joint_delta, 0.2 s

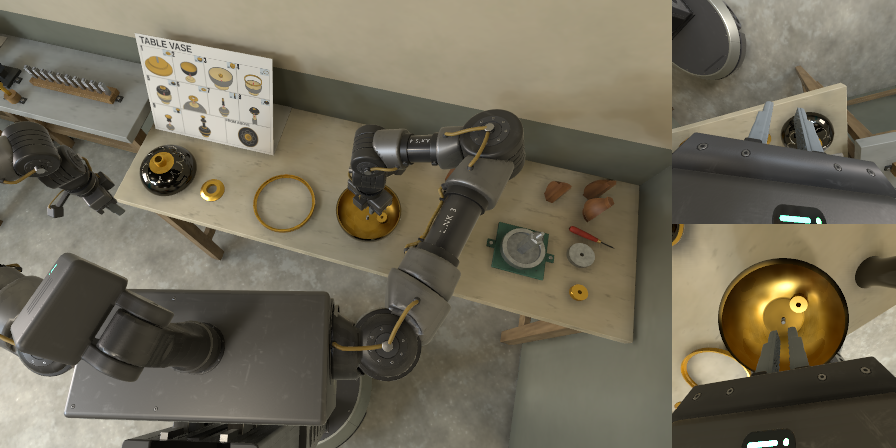R joints 100 35 -118 120 -68 -5 -143, 445 -250 112, 2 -2 -100, -69 -72 0, 13. L joints 115 62 -121 122 -76 5 102, 417 415 182, 0 0 -100, 71 71 0, 31. Torso joints 745. Base. Camera 22 -217 1098, 35 5 -93, 2 -100 -5

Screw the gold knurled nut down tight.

R484464489503458454725532 L500500500499500500499500 B500500500
